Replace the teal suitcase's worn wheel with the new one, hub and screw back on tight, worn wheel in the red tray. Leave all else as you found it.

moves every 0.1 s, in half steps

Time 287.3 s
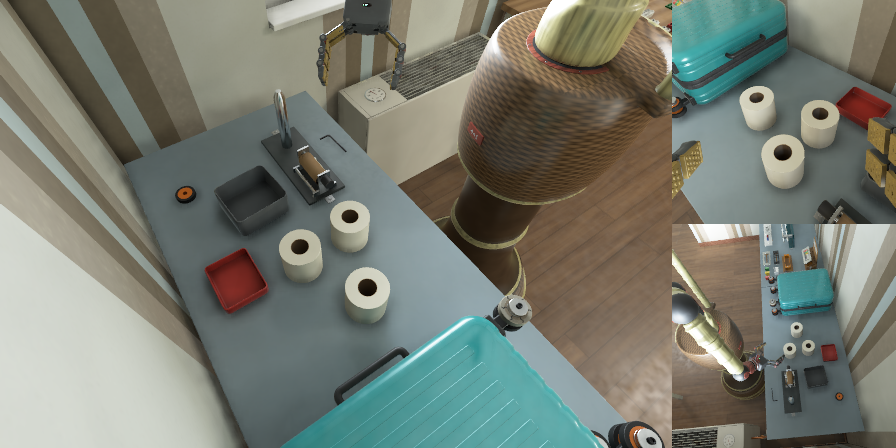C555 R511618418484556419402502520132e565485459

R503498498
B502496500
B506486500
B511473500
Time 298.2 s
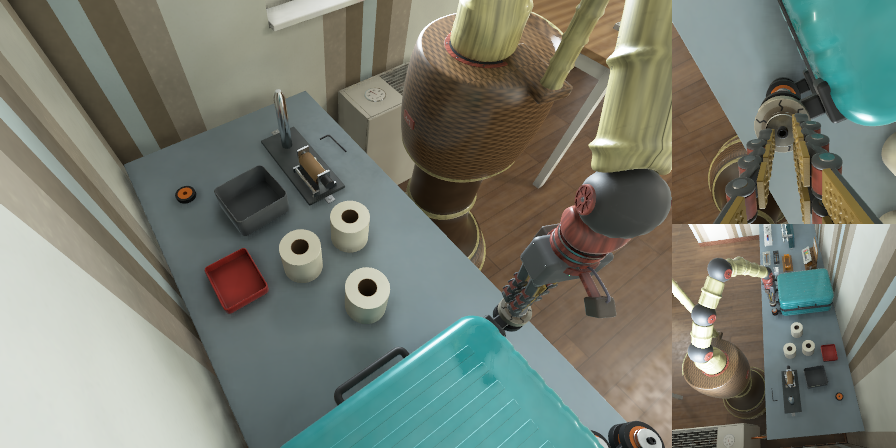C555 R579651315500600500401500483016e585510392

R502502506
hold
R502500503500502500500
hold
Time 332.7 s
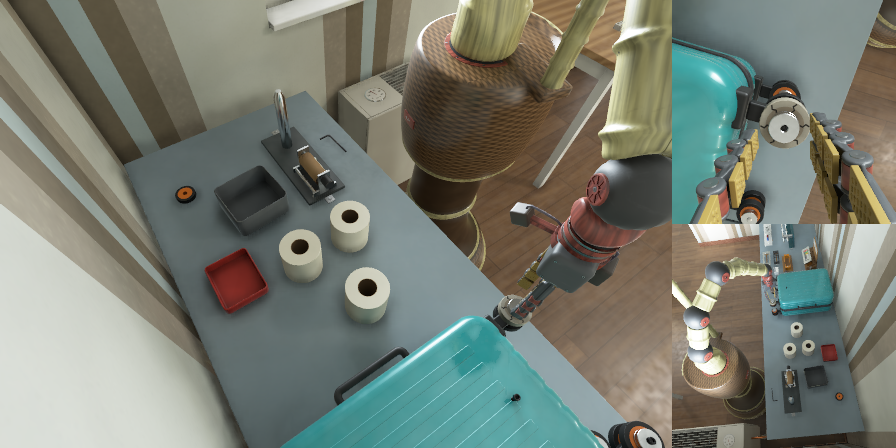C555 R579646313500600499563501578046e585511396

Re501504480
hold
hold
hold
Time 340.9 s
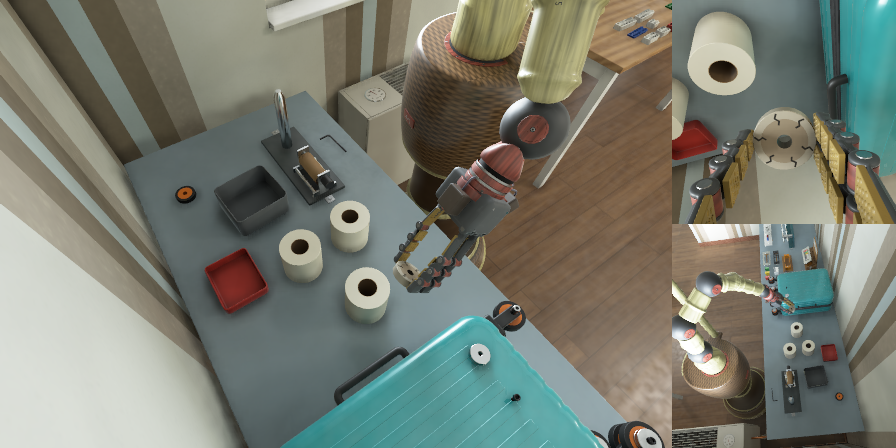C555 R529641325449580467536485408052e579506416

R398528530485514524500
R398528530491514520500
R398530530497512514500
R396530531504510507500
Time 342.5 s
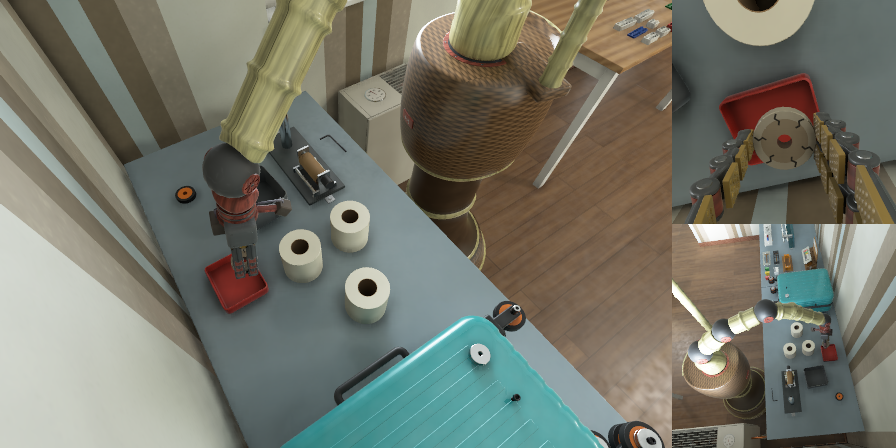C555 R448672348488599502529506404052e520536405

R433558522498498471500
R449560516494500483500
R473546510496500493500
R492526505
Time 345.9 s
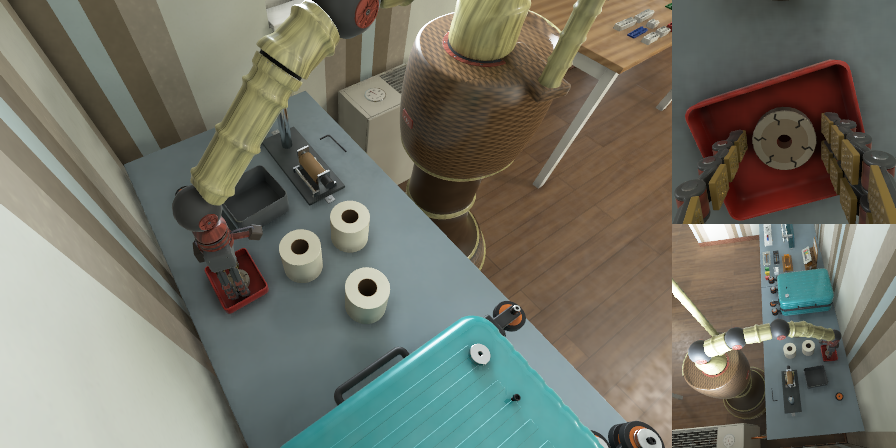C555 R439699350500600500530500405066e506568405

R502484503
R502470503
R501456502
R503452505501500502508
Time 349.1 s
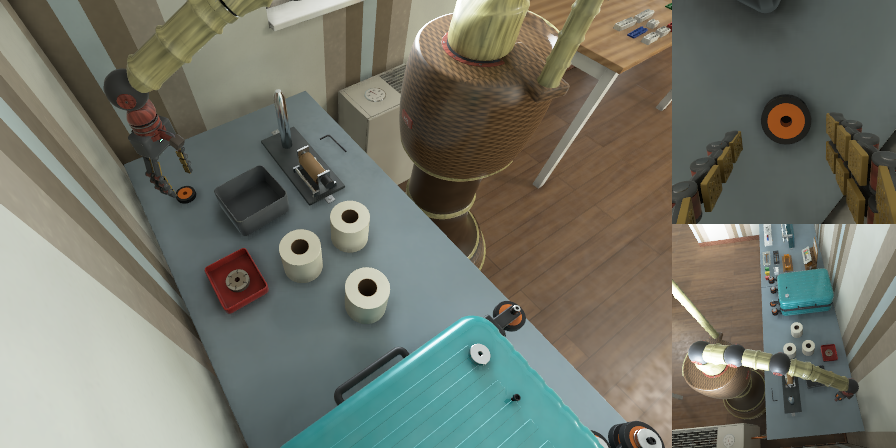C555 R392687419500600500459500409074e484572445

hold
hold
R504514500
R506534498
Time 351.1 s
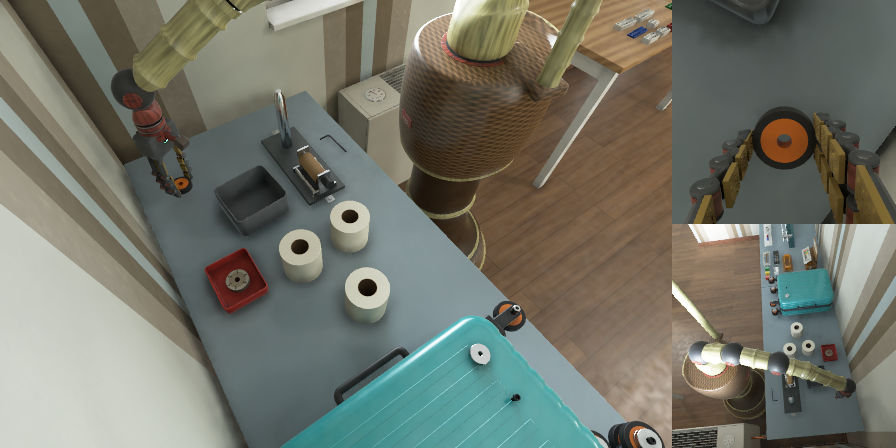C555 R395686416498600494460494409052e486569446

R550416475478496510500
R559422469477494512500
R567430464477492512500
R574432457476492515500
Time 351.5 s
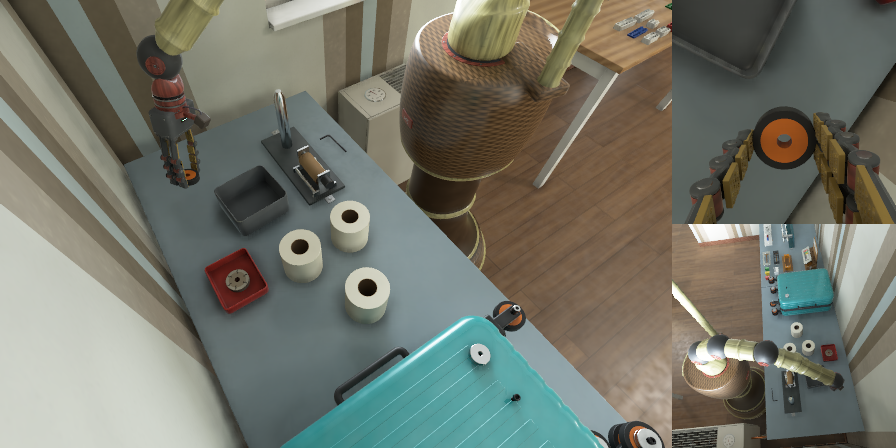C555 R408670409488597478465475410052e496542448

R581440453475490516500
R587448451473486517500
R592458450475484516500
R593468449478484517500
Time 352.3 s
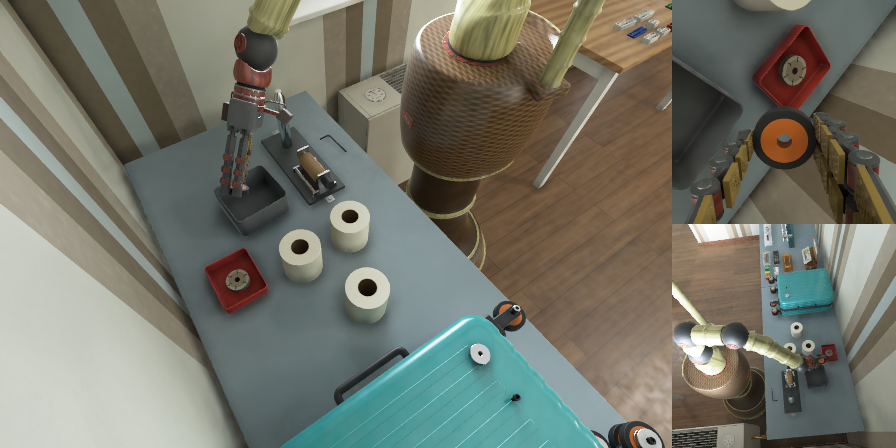C555 R447656386474579444494441419052e527522451

R595478448482480509500
R597478447485480507500
R597476447488482503500
R598476449491482501500
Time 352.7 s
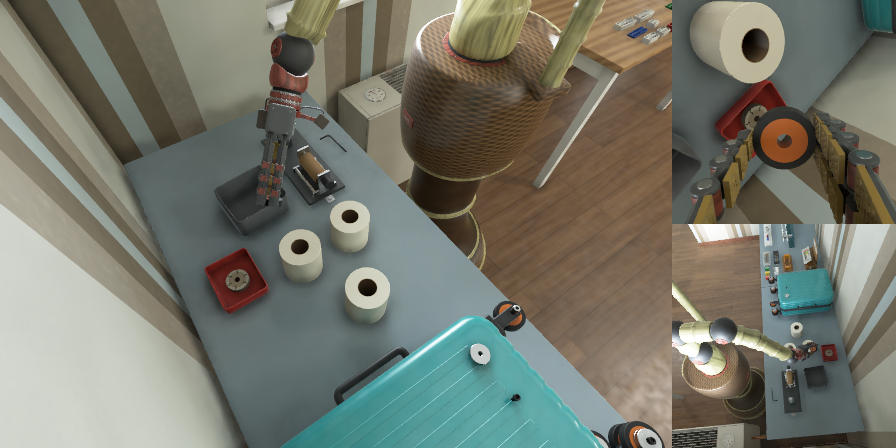C555 R467651375479572434508434425052e541522451

R598478449493480500500
R598478449496480498500
R596478450500482496500
R596476450503484493500
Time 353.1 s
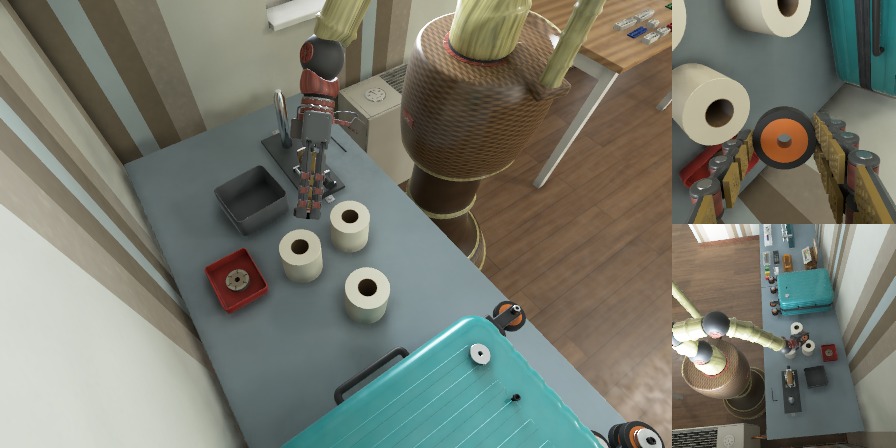C555 R487648363488572431516433427052e551519449

R598476449507484493500
R598476449511482491500
R596476450513484491500
R596478450516484492500
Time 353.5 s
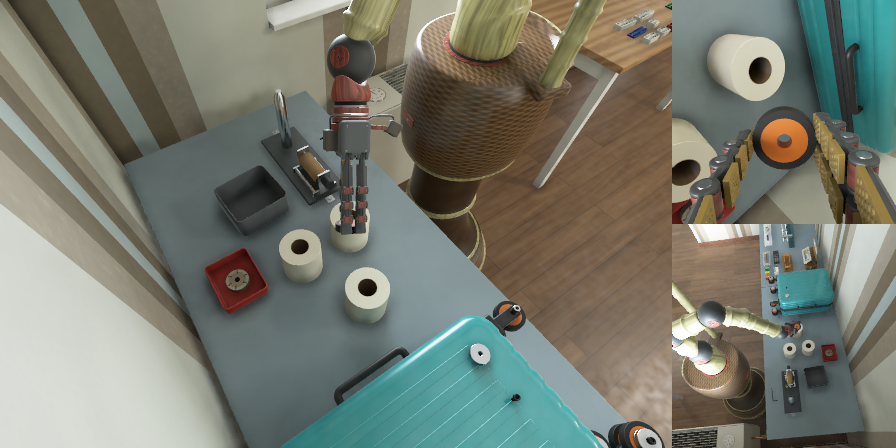C555 R508644352499578437521439424052e557511444

R596478450521484491500
R596478450523486492500
R595478451526486493500
R596478453527486494500
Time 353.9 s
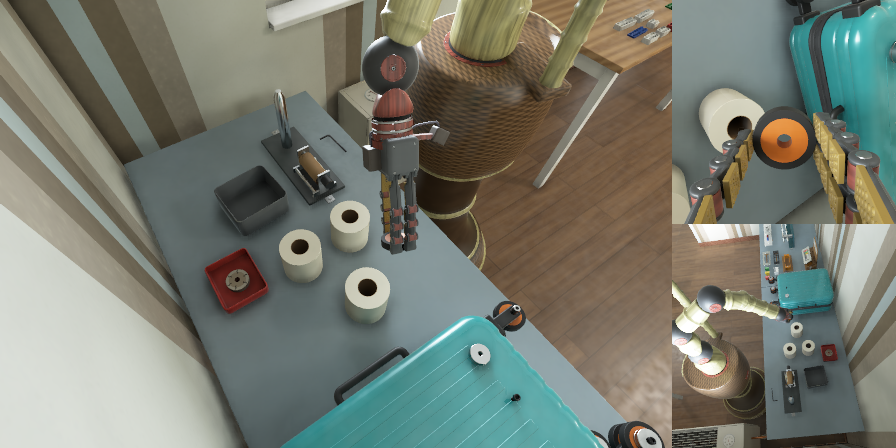C555 R528640341509588453527452416052e561501433

R596476453529486498500
R597478452531486499500
R597478452530486502500
R595480451529486505500
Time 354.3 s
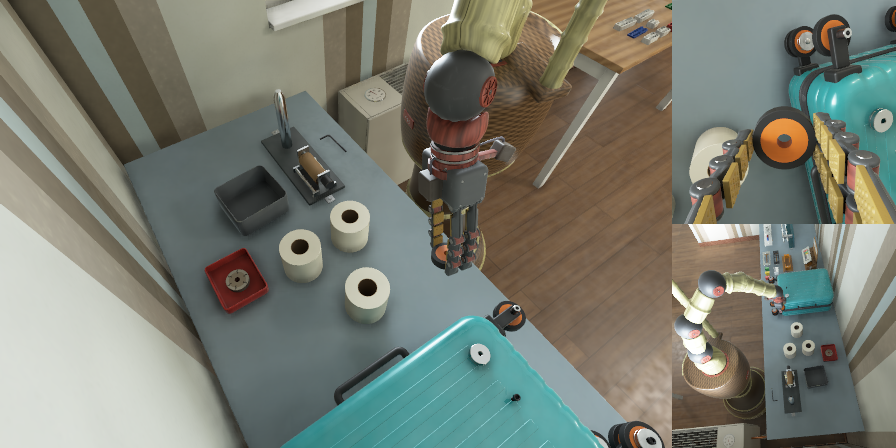C555 R549636330512596475536472411052e567497420

R593484452529486508500
R594490454528486510500
R594504454525488513500
R591520453520488516500
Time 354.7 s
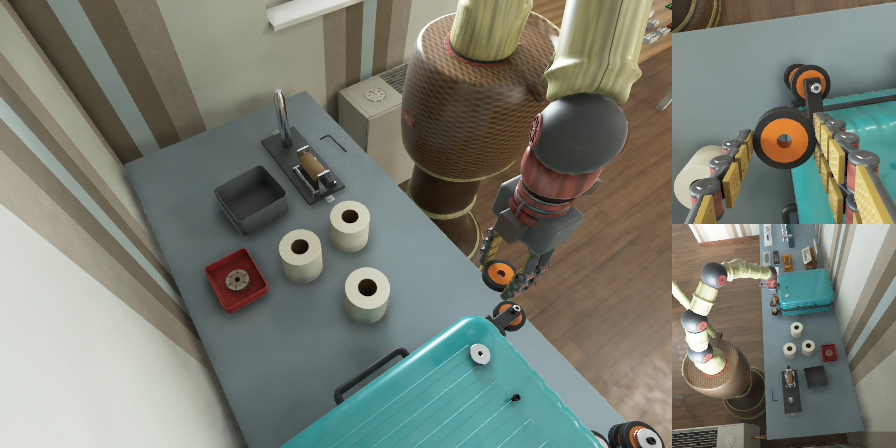C555 R569636319504600496546495411052e578501406

R578540462513488513500
R558556472504490507500
R535554487
R513536499496498498500
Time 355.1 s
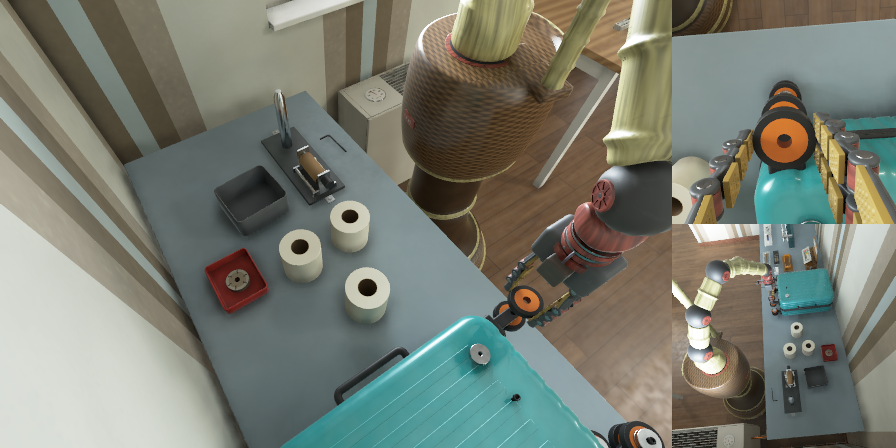C555 R580647313499600501551501414052e585511395

R502518503
R500506504
R501502502
hold
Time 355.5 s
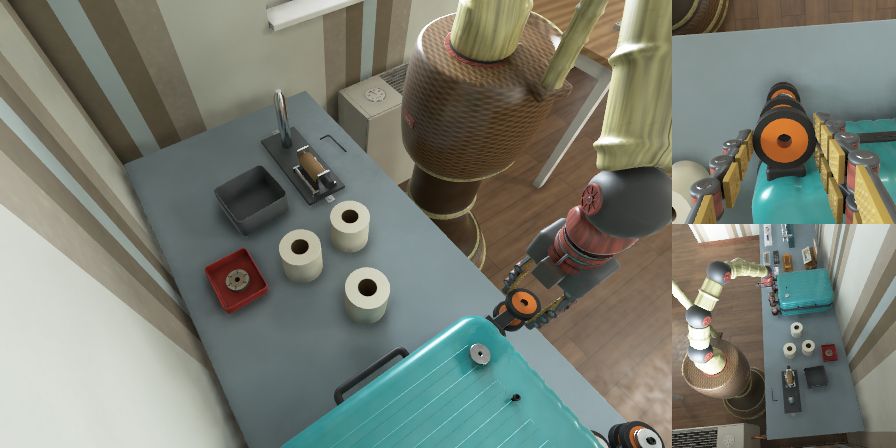C555 R580650313500600500552500414052e585512394

R501500502
hold
hold
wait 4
R499496503
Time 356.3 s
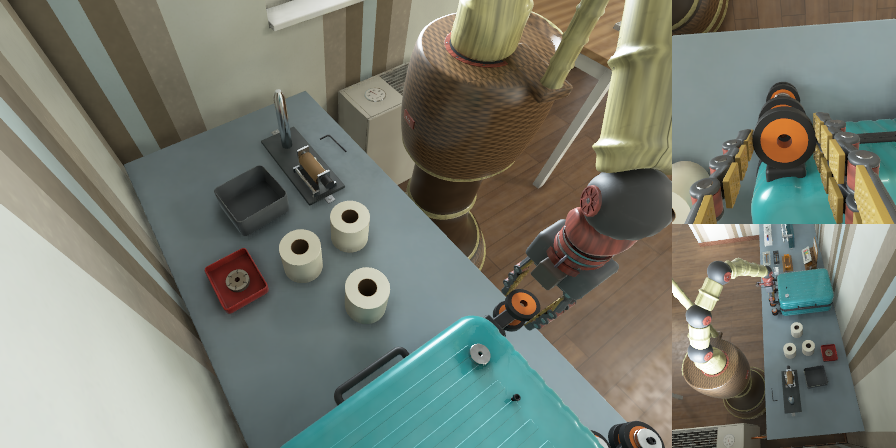C555 R579650313500600500552500414052e585513394

hold
hold
hold
R500502504
R500508504
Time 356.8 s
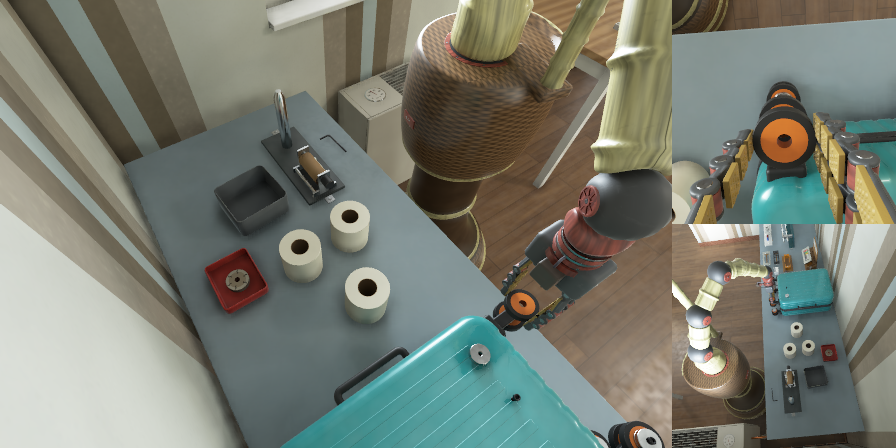C555 R579651313500600500552500414052e585513394

R500510504
R499504503
R500500504
R502498506
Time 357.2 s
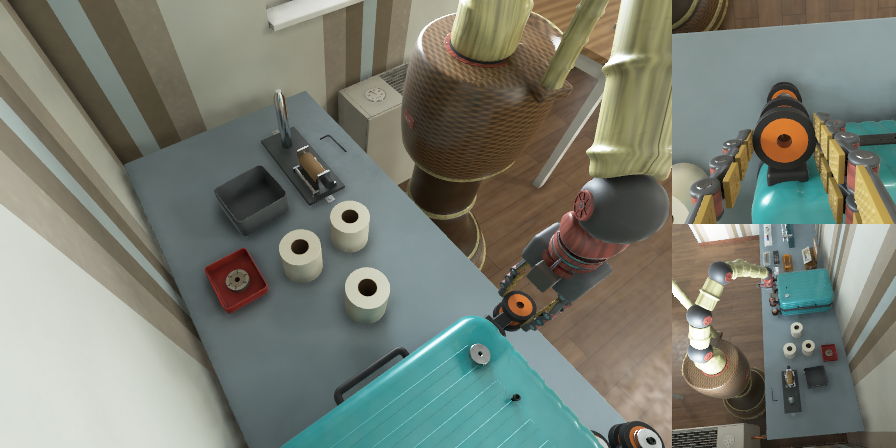C555 R579652313500600500552500414052e585514393

R500498504
R498496501
hold
R502498499
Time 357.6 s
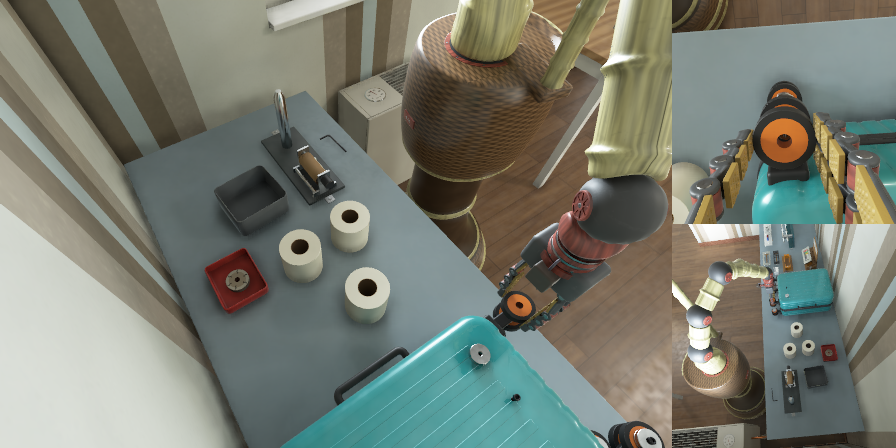C555 R579652313500600500552500414052e585514393

hold
R506498501
R505498504
R504498507
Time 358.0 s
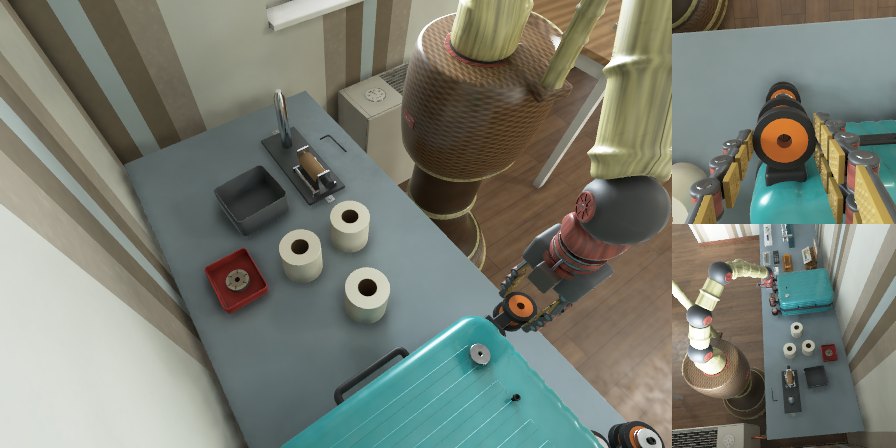C555 R579652313500600500552500414052e585514393

R502502506
R499504506
R498504504
hold
hold
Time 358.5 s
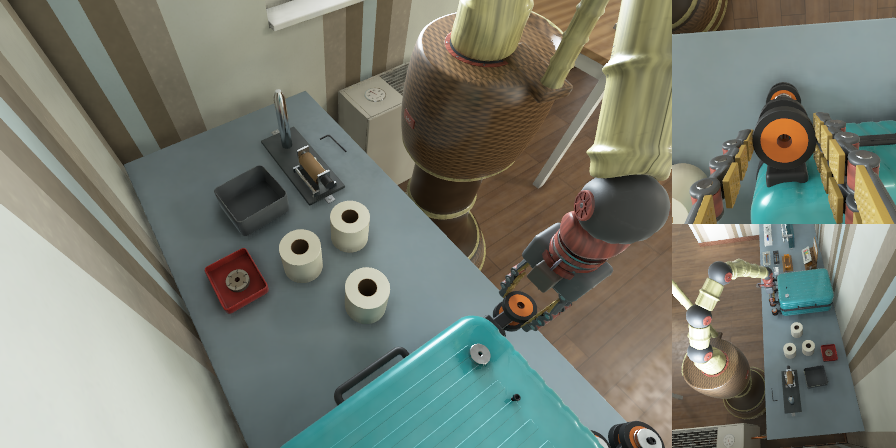C555 R579652313500600500552500414052e585514393

R499500503
R499496503
hold
R500498504
R500496504
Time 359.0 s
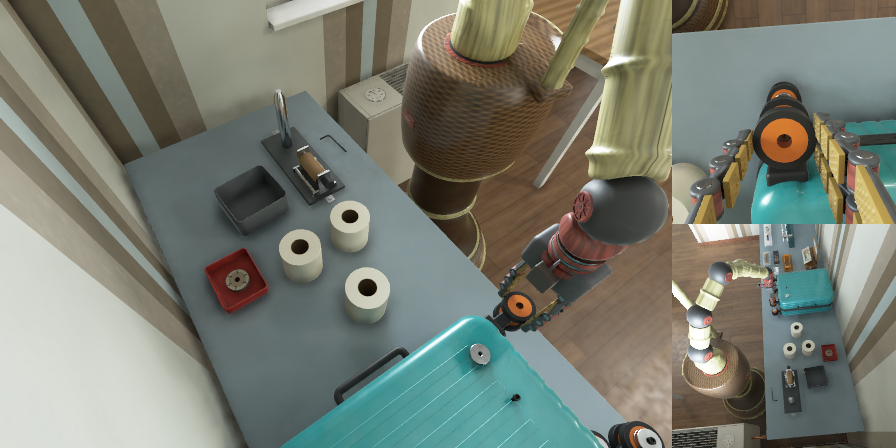C555 R579653313500600500552500414052e585514393

R499496503
hold
R502496499
R504496500
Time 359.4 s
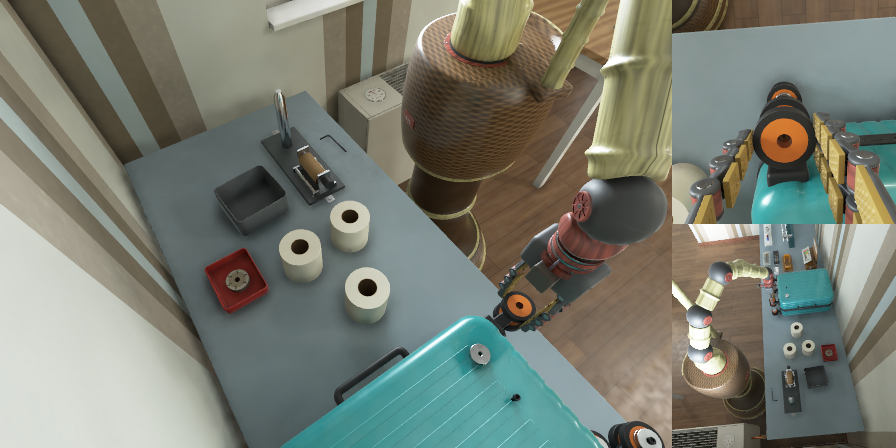C555 R579653313500600500552500414052e585514393

R504496502
R503496505
R504496507
R502496506
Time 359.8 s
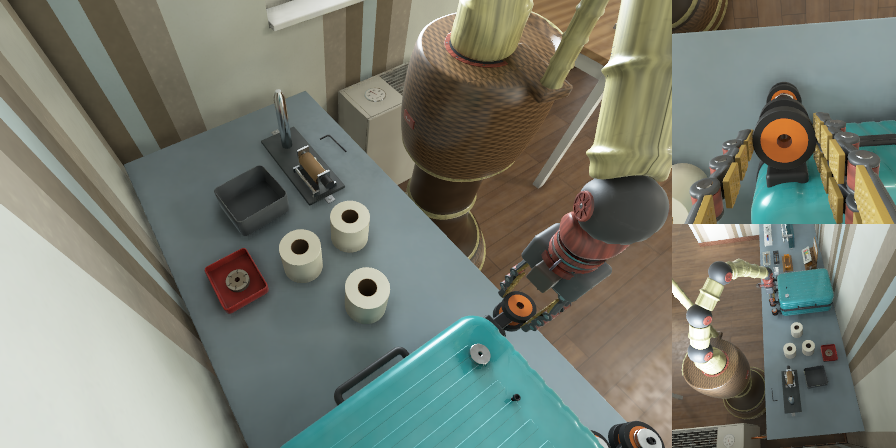C555 R579653313500600500552500414052e585514393

R499498506
R500500504
R501502502
R501502502
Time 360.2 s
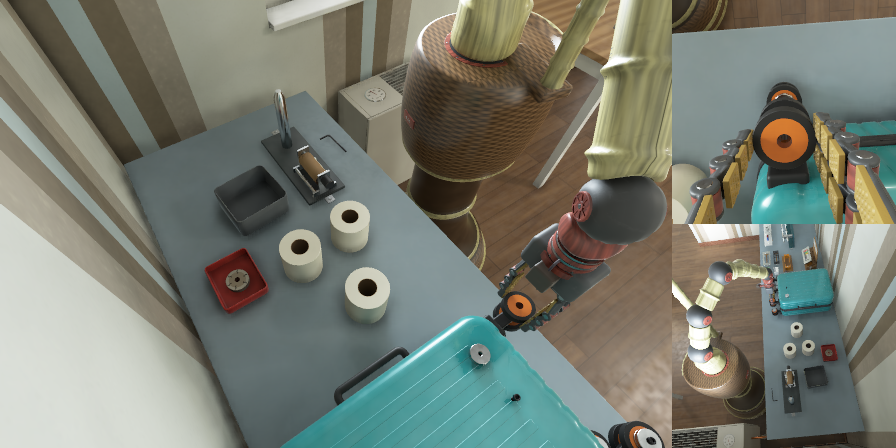C555 R579653313500600500552500414052e585514393

hold
hold
hold
R502504503
R502514503
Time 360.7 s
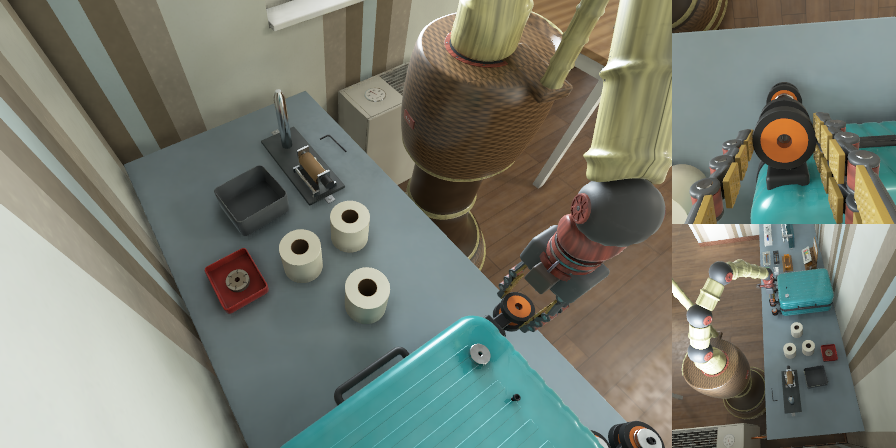C555 R579654313500600500552500414052e585515392

R502516503
R501510502500500500520
hold
R500500504
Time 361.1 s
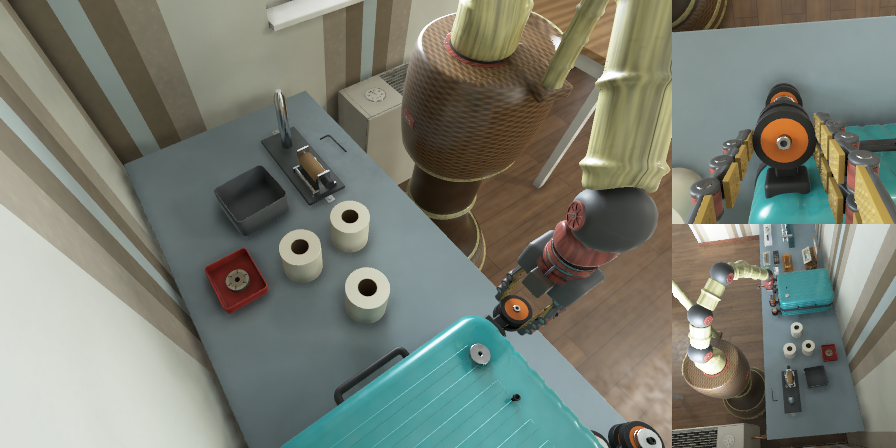C555 R579657313500600500552500414052e585516391

hold
hold
hold
hold
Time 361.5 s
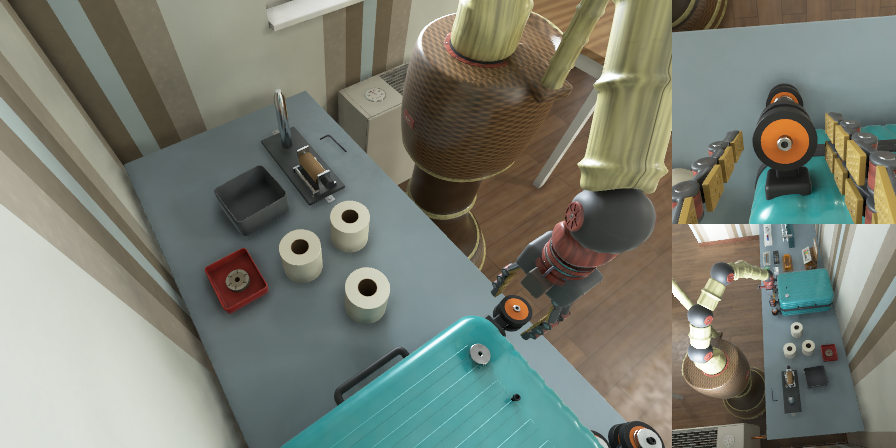C555 R579658313500600500552500414072e585517391

hold
hold
hold
R501468502
R501438502500496500476
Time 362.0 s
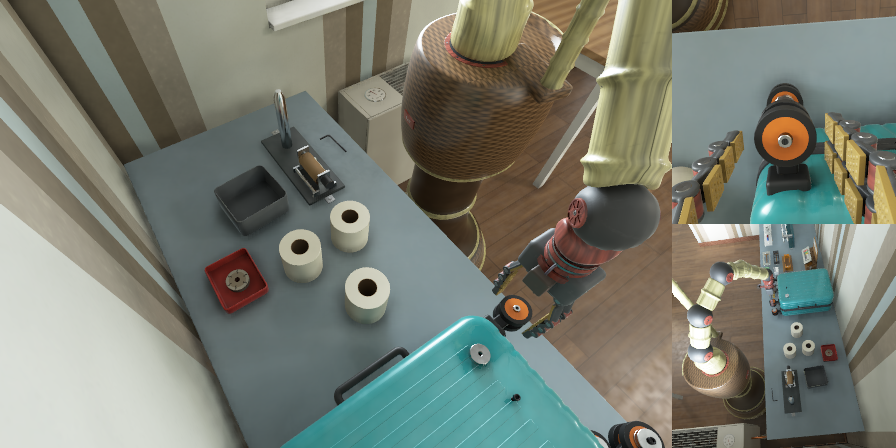C555 R579654313500600500552500414072e585516392

R495422496500480500500
R486432490500460500500
R468448468500448500500
R451466453500442500500
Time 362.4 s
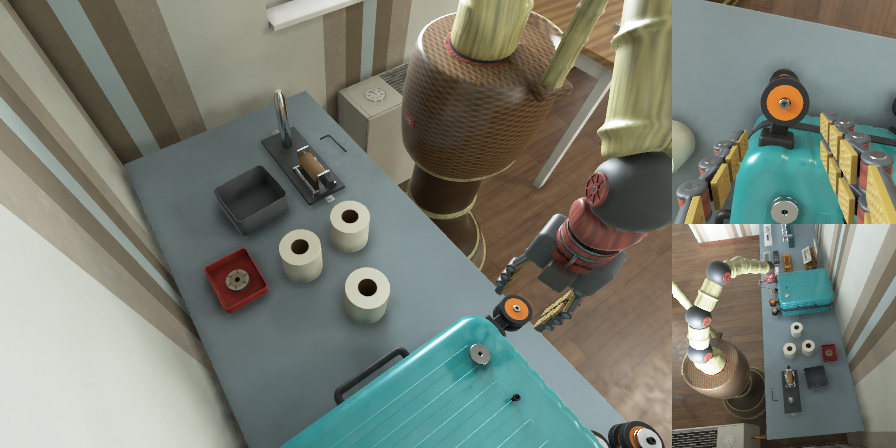C555 R574641309500600500575500434060e583511395

R441482445500440500500
R440492444500440500500
R444498446498442501500
R448502453498448501500
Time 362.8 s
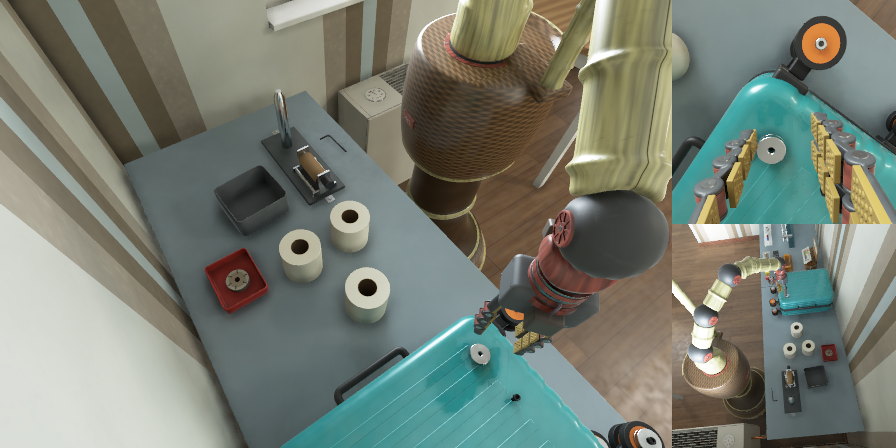C555 R561640296501600500596499472048e577518388

R463504469498466501500
R480506484498486501500
R494502494498496501500
R501500502
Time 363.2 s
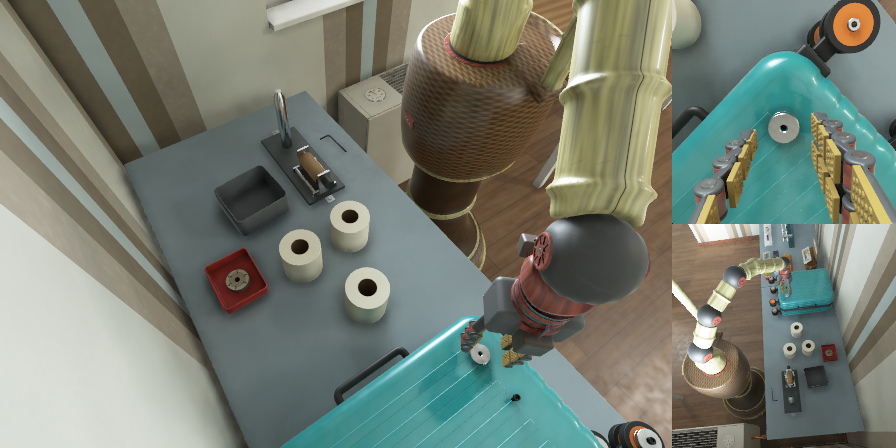C555 R557642292500600500599500483048e574523385

hold
hold
hold
R501520502
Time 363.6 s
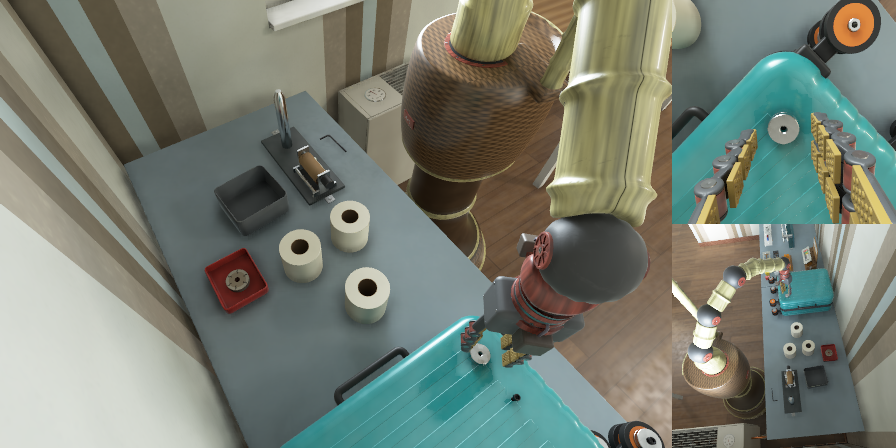C555 R557642292500600500599500483048e574523385

R501538502500500500474
R500538504
R501518502498500501500
hold
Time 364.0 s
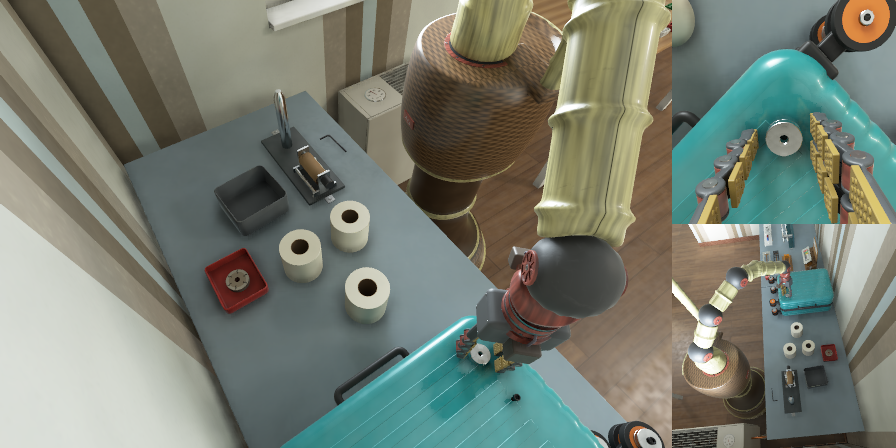C555 R557650292500600500599500483044e573527383

hold
hold
hold
hold
